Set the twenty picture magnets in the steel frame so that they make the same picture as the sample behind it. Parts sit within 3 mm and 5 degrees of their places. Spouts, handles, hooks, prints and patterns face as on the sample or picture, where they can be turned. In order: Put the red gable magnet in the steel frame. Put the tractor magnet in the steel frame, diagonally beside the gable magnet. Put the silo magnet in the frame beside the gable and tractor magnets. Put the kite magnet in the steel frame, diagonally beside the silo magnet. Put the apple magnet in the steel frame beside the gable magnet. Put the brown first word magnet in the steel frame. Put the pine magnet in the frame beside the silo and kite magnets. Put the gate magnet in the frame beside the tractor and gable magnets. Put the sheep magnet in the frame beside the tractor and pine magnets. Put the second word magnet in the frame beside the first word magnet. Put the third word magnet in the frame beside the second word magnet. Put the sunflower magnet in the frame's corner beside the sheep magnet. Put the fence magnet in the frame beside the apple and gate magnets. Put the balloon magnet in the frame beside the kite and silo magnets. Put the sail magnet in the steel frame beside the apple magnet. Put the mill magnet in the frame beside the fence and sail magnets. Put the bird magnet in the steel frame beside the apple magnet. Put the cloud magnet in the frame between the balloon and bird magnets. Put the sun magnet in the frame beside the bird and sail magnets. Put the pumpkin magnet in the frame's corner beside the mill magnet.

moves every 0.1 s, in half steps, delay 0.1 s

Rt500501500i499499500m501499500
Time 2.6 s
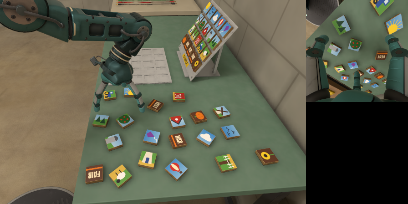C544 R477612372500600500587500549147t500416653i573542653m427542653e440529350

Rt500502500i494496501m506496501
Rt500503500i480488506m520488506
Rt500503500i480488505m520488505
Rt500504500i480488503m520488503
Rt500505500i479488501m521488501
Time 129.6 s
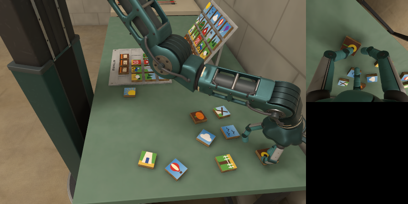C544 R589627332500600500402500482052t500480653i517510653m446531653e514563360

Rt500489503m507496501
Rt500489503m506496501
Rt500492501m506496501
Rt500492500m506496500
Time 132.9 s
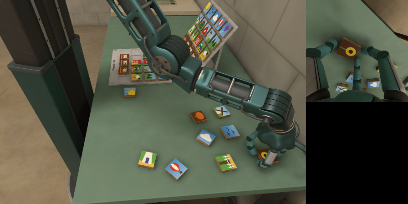C544 R588633332500600499402500483052t500437653i517510653m483510653e514564361

Rt500507500
Rt500507500
Rt500507500
Rt500507500
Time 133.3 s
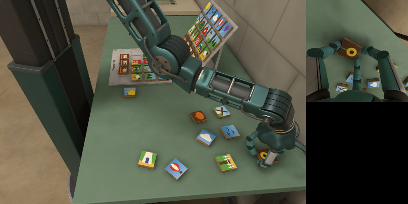C544 R588633332500600499402500483045t500447653i517510653m483510653e514564361

Rt500507500
hold
Rt500506499i498499499m501500499
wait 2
R500496500i497498499
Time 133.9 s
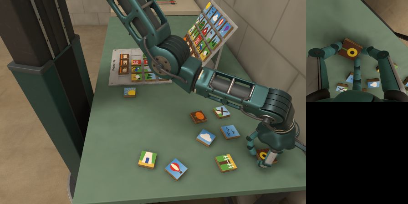C544 R588633332500600499402500483044t500449653i517510653m482510652e513564361

R500484500e502484499
R500468500e502464499
R500454500e502456499
R500446500e498458501
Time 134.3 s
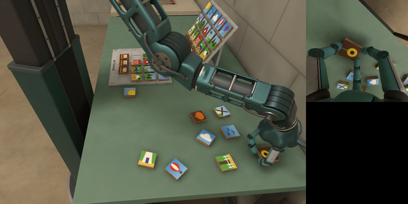C544 R588628332500600499402500483044t500449653i517510653m482510652e513558361

R498450501e500460500
R498454501e500458500
R500458500e502456499
R500460500e502456499
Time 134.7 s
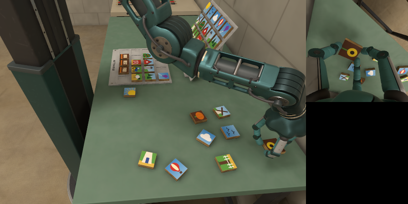C544 R588618332500600499402500483044t500449653i517510653m482510652e513551361

R500464500e502456499
R500476500e504462499
R500490500
hold
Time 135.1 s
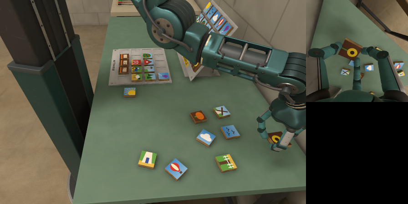C544 R588611332500600499402500483044t500449653i517510653m482510652e514542361

hold
hold
hold
R495500506500498500500
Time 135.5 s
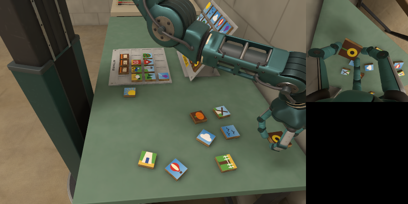C544 R588611332500600499402500483044t500449653i517510653m482510652e513541361

R490500516500494500500
R479502534502486499500
R464506553501476497500
R447510573501466497500
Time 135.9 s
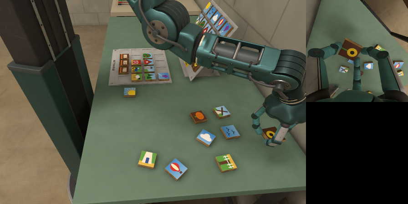C544 R585611338501600500403501475044t500449653i517510653m482510652e511544363

R433512588501460497500
R427512596501456497500
R425512595501454496500
R420512594501452496500
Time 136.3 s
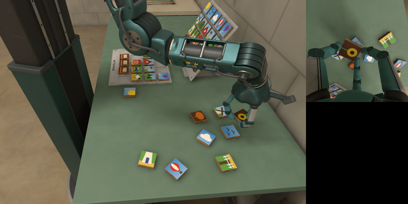C544 R570614357503600501416503446044t500449653i517510653m482510652e495554373

R420512592501450497500
R417514591501448497500
R416514587499448496500
R413512585499444496500
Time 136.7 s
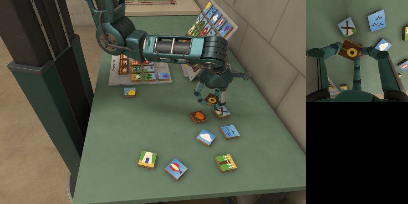C544 R550617380507600502447505416044t500449653i517510653m482510652e474560384

R410512582499440496500
R410514580499438496500
R407514579499434496500
R404512576496430495500
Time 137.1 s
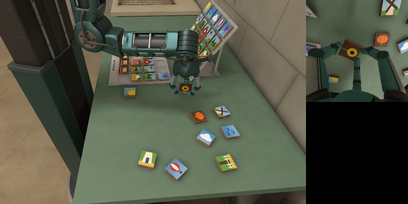C544 R529620398509600504492504400044t500449653i517510653m482510652e458560388

R404512574494426495500
R402512570494418495500
R400510569494412494500
R402506564494410494500
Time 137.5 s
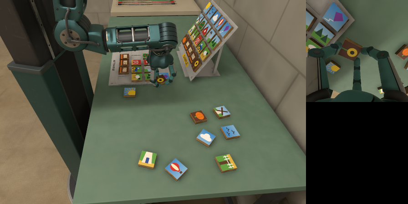C544 R510622412511599504544499410044t500449653i517510653m482510652e448559385

R406502561492410494500
R408504556491410492500
R411508551491412492500
R420512546490420495500
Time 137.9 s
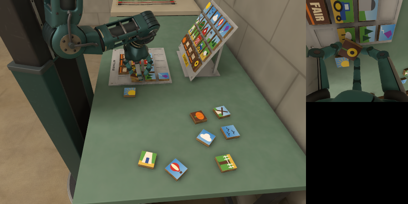C544 R489623424514599506591489459044t500449653i517510653m482510652e446557372

R433514540490432495500
R451514530495452497500
R472512517497474499500
R490508507498488501500
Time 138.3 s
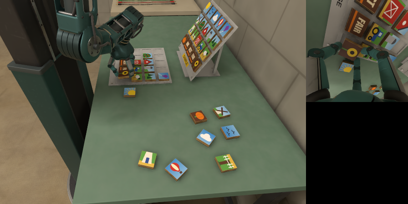C544 R476626432515599507599484504044t500449653i517510653m482510652e457558368

R497502503
hold
hold
hold
R504510501503498503500
